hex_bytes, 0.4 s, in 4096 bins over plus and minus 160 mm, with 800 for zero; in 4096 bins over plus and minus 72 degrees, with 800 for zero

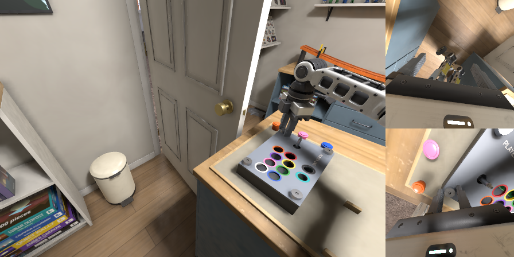R 331 348 467, 0 100 0, -2 0 -100, 32. L -409 223 -10, 0 100 0, 42 0 91, 110. Base. Camera 417, 0 59 81, 100 0 0

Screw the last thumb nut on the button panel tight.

800800800802800247B68800800800800800800000800800800
